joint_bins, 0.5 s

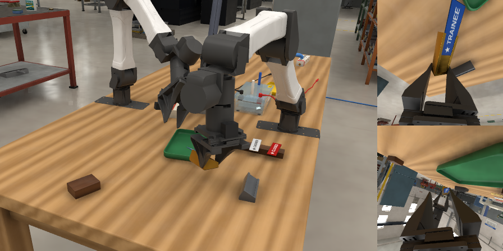R joints 64 0 133 -4 124 -12, 318 -9 79, 79 33 -52, -60 62 -50, 42. L joints 19 43 56 77 97 60, 477 139 71, 10 8 -99, -66 75 -1, 36. Camera 1120 280 454, -87 -26 -41, -30 95 4

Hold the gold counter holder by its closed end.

131 139 127 115 127 125 143 143 78 200 108 122 171 88
